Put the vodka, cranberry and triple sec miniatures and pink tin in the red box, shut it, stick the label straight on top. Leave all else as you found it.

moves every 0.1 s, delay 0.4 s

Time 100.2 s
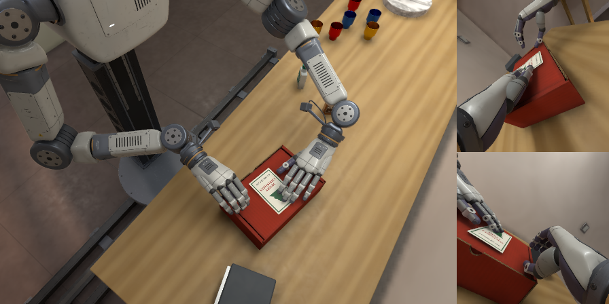C559 R510678323547574452551433447034t518525623i521574625m504574625r487575622l472577609e392665357 L554694346485596478565526572030t556396574i521356597m498346601r482355597l460378587e544626436

Rt497488501 L473514512i507509508m510515515r502500500
Rt497487501 L471515498i508508507m512515514
Rt497486501 L474515485i508507507m512514514
R500507497t497485501 L482514478i507506506m511514513e499498471
Rt497484501 L494513474i505506505m510514513e498496465
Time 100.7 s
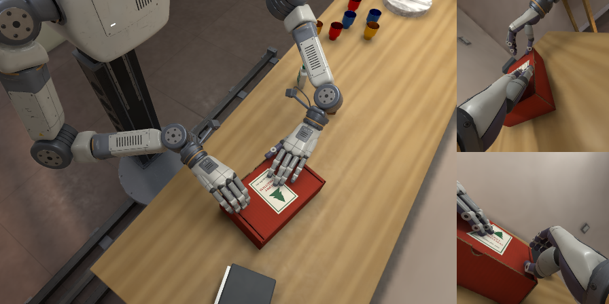C559 R510677323547574452551433447034t516525624i521574625m504574625r487575622l472577609e392665357 L546694358486596477561527574028t556396574i521358599m493348602r481356598l460378587e549626456

Rt497483501 L507513473i502505505m507514512e496495461
Rt497482501 L516513473i500506506m502513512
Rt496481501 L521512472i498506506
R500507498501500501500t496480501 L521505476i496505506m492513513
Rt495479501 L516493485i494505506m490513513
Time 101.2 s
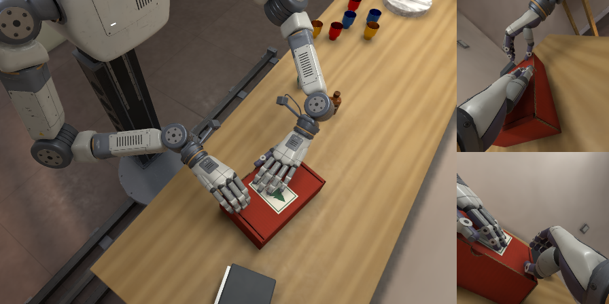C559 R510677323547574451551432447035t516524624i521574625m504574625r487575622l472577609e392665357 L539694349484596476563529572027t556396574i533360599m509348604r483355597l460378587e547628451

L512481495507496495500i493504505m488512512r499500500
Rt495479500 L507469506505493496500i495502503m490510509e521477520
R499503499t494479500 L503463518503491498500i496495495m495507506l500499498e524474539
R499492499t495478500 L501461529502488499500i498494494m499493495l499498497e523473551
R490480498t495479500 L498466538501486500500m500488489l499498498e518474558
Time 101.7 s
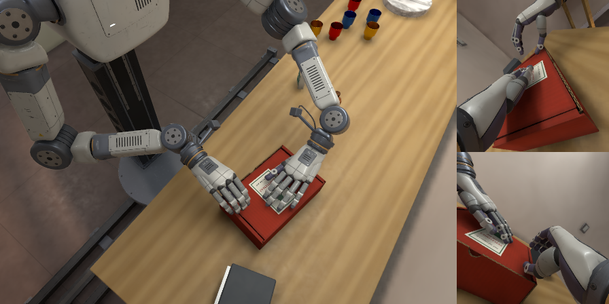C559 R510677322547574452551433446037t516523624i521574625m504574625r487575622l472577609e392665357 L546691339486597479565525572024t556396574i531362603m511353608r483355597l460378586e544626435

R476470497t497487499 L496472544500486501500i500498497m501488488
R464464495t501508500 L494476548500486501500
R459464494t503516500 L493478548500486500500l500499498
R463469495t504516500 L494483541500488501500l500500499
R473477496 L496487531500491501500m500499499l501501501
